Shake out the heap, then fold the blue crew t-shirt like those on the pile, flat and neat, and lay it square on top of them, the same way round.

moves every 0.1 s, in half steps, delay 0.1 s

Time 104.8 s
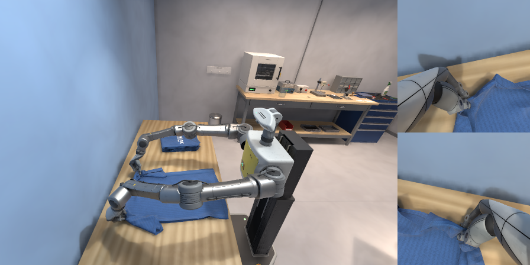C529 R410728490536586464411543513000t517544635i526555636m503550635r489549631e497658533 L411728409531586541587457524000t517458635i525447635m506447636r489449632e505648382

R506494501t504533484 Lt505463482
Rt504533484 Lt505463482
Rt504533484 Lt505463482
Rt504533484 Lt505463482
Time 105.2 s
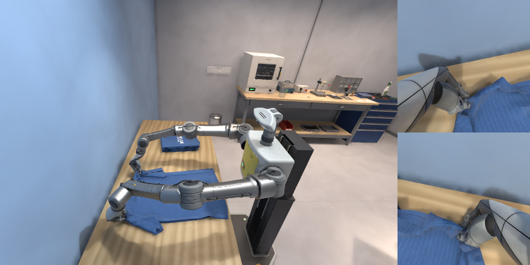C529 R410727490535586463410542513000t517544635i526555636m503550635r489549631e497658533 L412727409530586541587458525000t517458635i525447635m506447636r489449632e505648382

R508498500t504533484 Lt505463482
Rt504533484 Lt505463482
Rt504533484 Lt505463482
Rt504533484 Lt505463482
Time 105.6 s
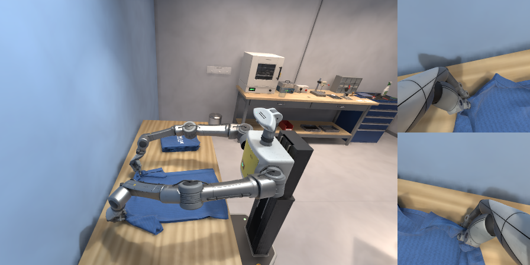C529 R410727490535586463410542513000t517544635i526555636m503550635r489549631e497657534 L411727409530586541587458525000t517458635i525447635m506447636r489449632e505648382

Rt504533484 Lt505463482
Rt504533484 Lt505463482
Rt504533484 Lt505463482
Rt504533484 Lt505463482
Rt504533484 Lt505463482
Rt504533484 Lt505463482
Rt504533484 Lt505463482
Rt504533484 Lt505463482
Rt504533484 Lt505463482
Rt504533484 Lt505463482
Rt504533484 Lt505463482
Rt504533484 Lt505463482
Rt504533484 Lt505463482
Rt504533484 Lt505463482
R506498501t503530486i494482492m503493496r500504501 L506498501t504467485i495517492m499508495r500498500
R504500501t500511494i498498498m503504499r500515503 L504500499t501486493i499499499m500495498r499488501
R502504502t497487499i500516500m502523501r500528503 L504502499t498511499i501482501m501482501r500478501
R500504502t496476500i499522500m501524501r500524500 L504504499t496522499i499476500m501472501r500476500
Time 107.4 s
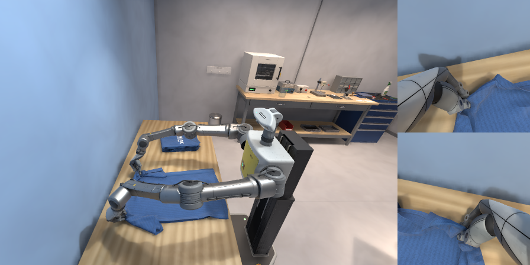C529 R410728490535586463410542513000t518544634i526557636m506555635r489560633e497658533 L411728409530586541587458525000t517456634i526443636m506443635r488441632e505649382

R502504502t496473501i500524499m501519500r500512498 L504504497t496526500i499477499m500479499r500485499
R502504500t498486500i498513499m501512499r500507498 L504504497t498514500i499488499m500489499r500491499
Rt499497500m500506500r500504499 L506502499t499504500m500498499
Ri499500500m500503500
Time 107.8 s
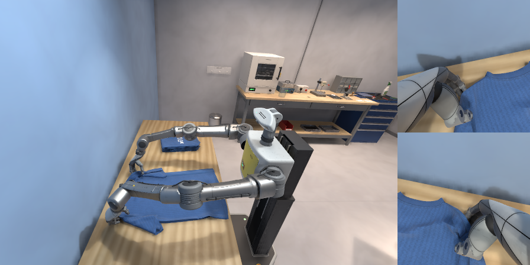C529 R409729490535586463410542513044t513519634i526581635m507578635r489579632e497660531 L411729409530586541587458525045t514480634i525419635m507419635r489421631e504650383

L508498500t500499500
hold
hold
R506498501
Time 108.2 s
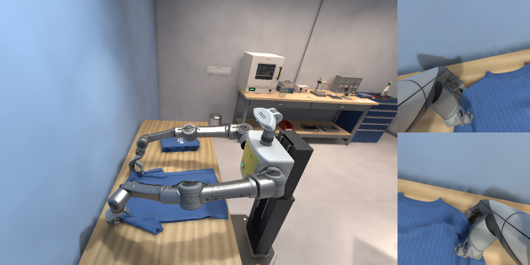C529 R409729490535586463410542513045t514520634i524581635m507581635r489582632e497660530 L411729409530586541587458525045t514480634i525419635m507419635r489419631e504651383

hold
hold
L506496501
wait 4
R508496500 L510496500
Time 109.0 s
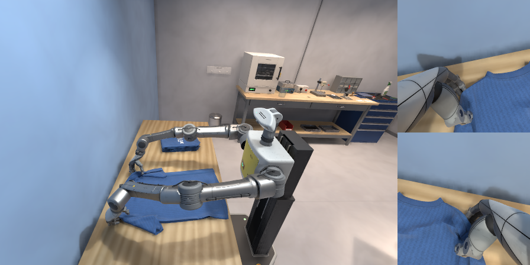C529 R409730490535586463410542513045t514520634i524581635m507581635r489582632e497660530 L411729409530586541587458525045t514480634i525419635m507419635r489419631e504651383

R510494500
hold
hold
hold
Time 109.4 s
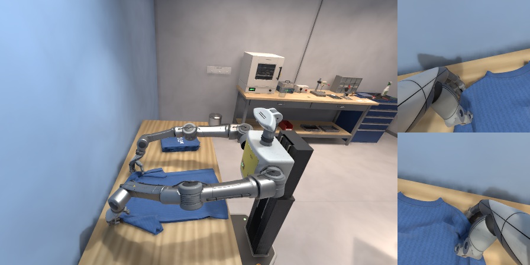C529 R409729490535586464410542513045t514520634i524581635m507581635r489582632e497660531 L411729409530586541587458525045t514480634i525419635m507419635r489419631e505650382

R502486502503498504500 L505484497497502505500
R501472504504496509500 L503472495495504507500
R501462506504496511500 L503462493494504509500
R501464506504496511500 L504464497494504511500e500472492
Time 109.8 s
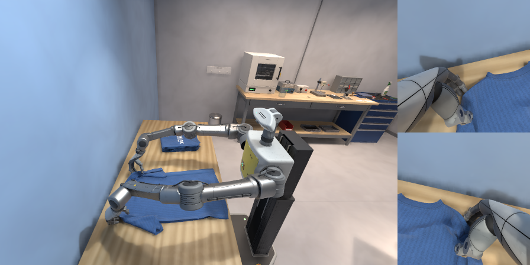C529 R408726491532588466408538512045t514520634i524581635m507581635r489582632e497657533 L411726408528588539589461524045t514480634i525419635m507419635r489419631e505647380

R497466505504496511500 L503466495494504511500
R500466508504494511500 L505464493494504511500
R519456523504492509500 L523454483494508509500
R539442543505490507500 L548442472495510507500
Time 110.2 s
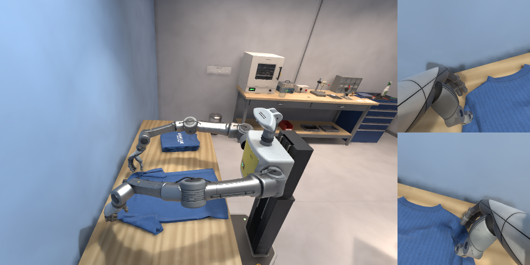C529 R408718494526592470405530509045t514520634i525581635m507581635r489582632e498648542 L411718406522592533593470522045t514480634i525419635m507419635r489419631e508635373

R552434555505490507500 L563434467495510507500e537422440
R554432557505490507500 L565434467493510505500e541428447
R552436557505488507500 L563436467493512505500e543438449
R550440555505488505500 L560438466493512505500e545446450
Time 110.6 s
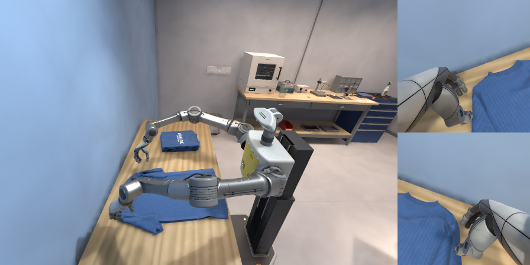C529 R418705505522595476403524503045t514520634i525581635m507581635r489582632e506634560 L424705399519594527596476516045t514480634i525419635m507419635r489419631e518618360

R550438555505488505500 L560438466495512505500e548450452
R552436555505488505500 L560438466493512505500
R552434555505488507500 L560436466493512505500
R549440552505490505500 L557442468495510505500
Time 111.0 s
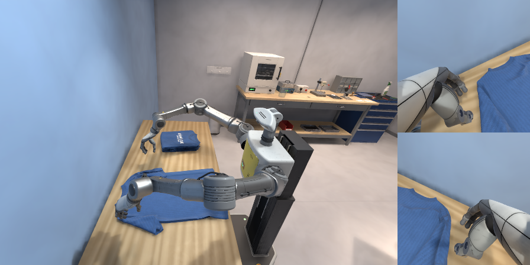C529 R428693517519597482402518496045t514520634i525581635m507581635r489582632e516624574 L436693391516597520598482509045t514480634i525419635m507419635r489419631e530606349

R531462533504494501500 L537462480496506503500
R513486512 L516486491
R500500500
hold
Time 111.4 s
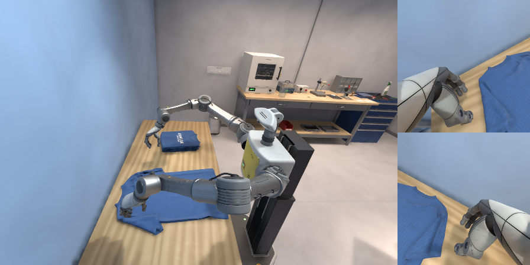C529 R431688521518597484402517494045t514520634i524581635m507581635r489582632e520622578 L440688389515597519598483507045t514480634i525419635m507419635r489419631e535604345

L502498502
hold
R504494499 L504496501
L500496500
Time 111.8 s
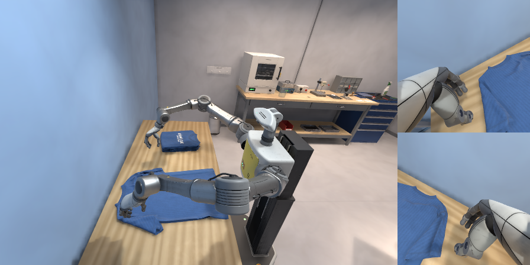C529 R432688521519597484402518494045t514520634i524581635m507581635r489582632e520622578 L440688389516597519598483507045t514480634i525419635m507419635r489419631e535604345

L500498500
hold
hold
hold
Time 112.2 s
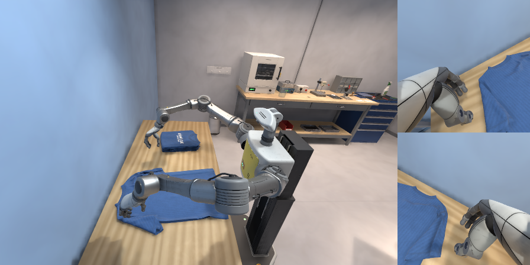C529 R431688521519597484402518494045t514520634i524581635m507581635r489582632e520622578 L440688389516597519598483507045t514480634i525419635m507419635r489419631e535604345

R505508497502512502500t501504500i500497500m500497500r500496500 L507510507496486501500t500497500i500503500m500503500r500504500
R509522494507526503500t501506500i500494500m500493500r500494500e492480481 L513522516494474501500t501495500i500505500m500505500r500505500
R512528489509532502500i500491500m500490500e489474474 L516528519492468502500e483508516
R512526489509532502500t501504500i500496500m500495500r500494500e486476470 L516528517492466502500t500496500m500501500
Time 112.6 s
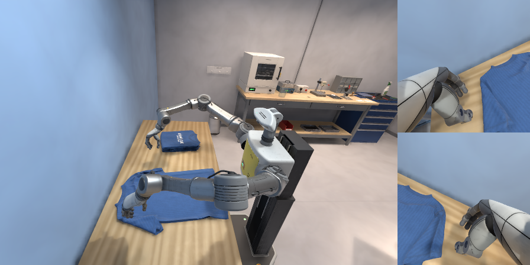C529 R432692520515598485402517509033t514525634i525575635m507574635r489576632e519618575 L442692391513598517596484522036t514476634i525423635m507423635r489423631e533603347

R512526489509532502500t501504500i500496500m500496500r500495500 L516528517492464502500t501487497i499506498m500503499
R512526489509532504500t501504500 L514528520492466502500t500499500i500501500m500501500
R513526491509532502500 L514528520492466502500t500496499i500503500m500502500
R511526492509532502500t501511497i500494498m500496499 L516528519492466502500t499506502i500498501m500499501
